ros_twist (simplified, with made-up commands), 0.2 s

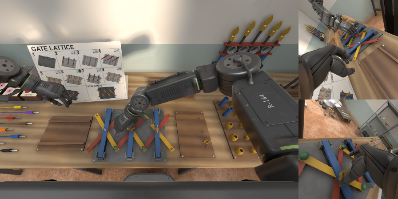R 329 108 52, 0 1 -100, -51 86 1, 54, tips 6 -7 103, 13 83 106, 5 37 63, -8 34 55, -18 33 50. L 414 362 150, 0 0 -100, 0 100 0, 20, tips 13 -23 104, 20 -56 105, 6 -56 105, -8 -34 56, -18 -33 50. Base. Head 0 55. Camera 126 3 597, 57 0 -82, 0 -100 0

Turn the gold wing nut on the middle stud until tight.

right_twist: {linear: {x: -0.038, y: 0.014, z: -0.004}, angular: {x: 0.00, y: 0.00, z: 0.00}}
right_gripper: {position: 0.056}
right_thumb: {thumb_x: 0.014, thumb_y: 0.007, thumb_z: 0.002}
right_index: {index_x: 0.000, index_y: 0.000, index_z: 0.000}
right_middle: {middle_x: 0.000, middle_y: 0.000, middle_z: 0.000}
right_ring: {ring_x: 0.000, ring_y: 0.000, ring_z: 0.000}
right_little: {little_x: 0.000, little_y: 0.000, little_z: 0.000}
left_twist: {linear: {x: 0.000, y: 0.000, z: 0.000}, angular: {x: 0.00, y: 0.00, z: 0.00}}
left_gripper: {position: 0.020}
left_thumb: {thumb_x: 0.000, thumb_y: 0.000, thumb_z: 0.000}
left_index: {index_x: 0.000, index_y: 0.000, index_z: 0.000}
left_middle: {middle_x: 0.000, middle_y: 0.000, middle_z: 0.000}
left_ring: {ring_x: 0.000, ring_y: 0.000, ring_z: 0.000}
left_little: {little_x: 0.000, little_y: 0.000, little_z: 0.000}
cmd_vel: {linear: {x: 0.000, y: 0.000}, angular: {z: 0.00}}
head: {pan: 0.00, tilt: 0.00}
